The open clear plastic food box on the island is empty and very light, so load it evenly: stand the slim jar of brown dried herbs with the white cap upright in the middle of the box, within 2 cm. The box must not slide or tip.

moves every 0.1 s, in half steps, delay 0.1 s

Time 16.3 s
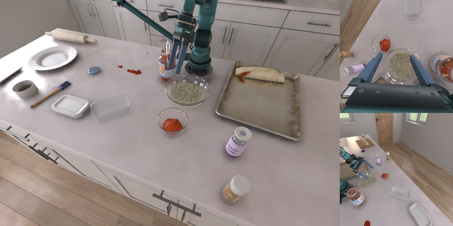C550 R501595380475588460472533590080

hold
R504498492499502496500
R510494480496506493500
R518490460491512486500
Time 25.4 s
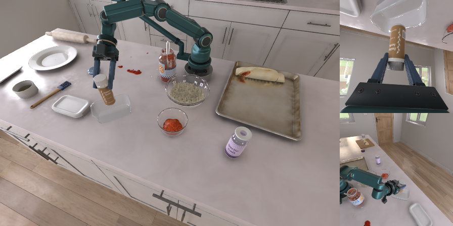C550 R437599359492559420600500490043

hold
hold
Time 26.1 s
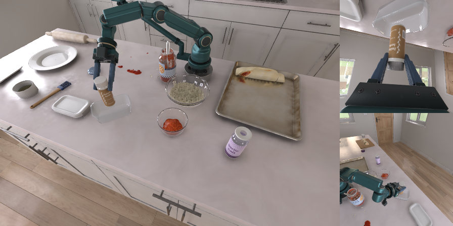C550 R436604360492559420600500490043

R500564500
R500552500
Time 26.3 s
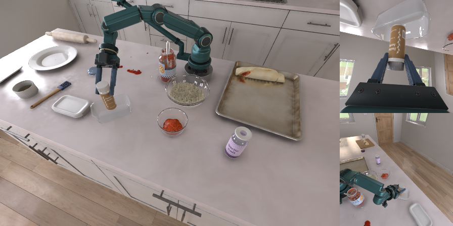C550 R436609360492559420600500490043

R501540502
R501526502
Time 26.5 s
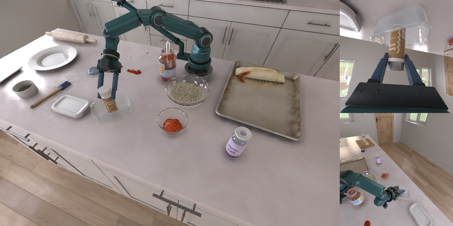C550 R436614360492559420600500490043

R500516500
R500508500
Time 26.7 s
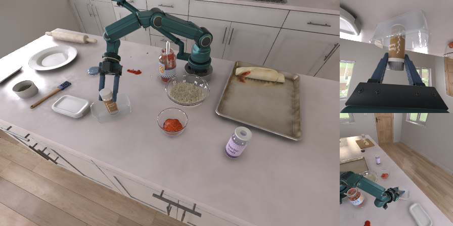C550 R436617360492559420600500490043

hold
hold
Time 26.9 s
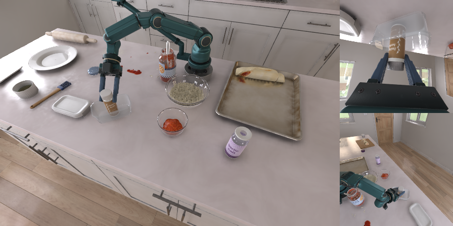C550 R436618360492559420600500490043

R500502500500500500537
hold
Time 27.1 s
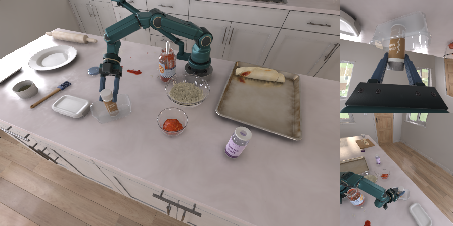C550 R436618360492559420600500490058

hold
hold
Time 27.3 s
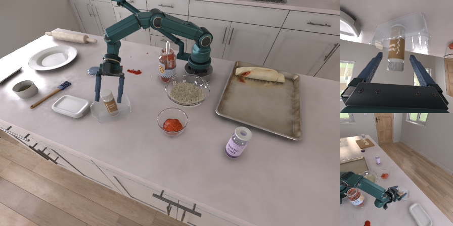C550 R436618360492559420600500490080

R501498502
R502488512
R503474528
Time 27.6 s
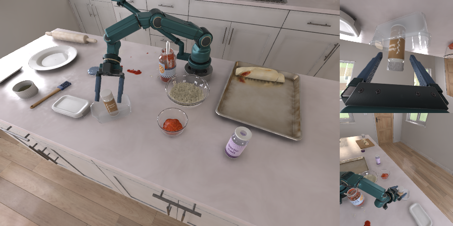C550 R436617361492559420600500490080

R503452547
R507436563
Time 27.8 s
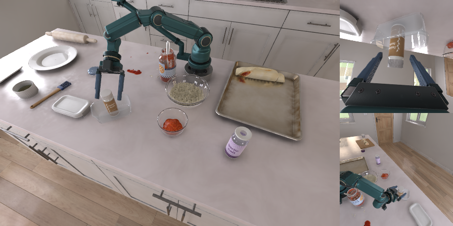C550 R436614364492559420600500490080

R507424570
R508422567
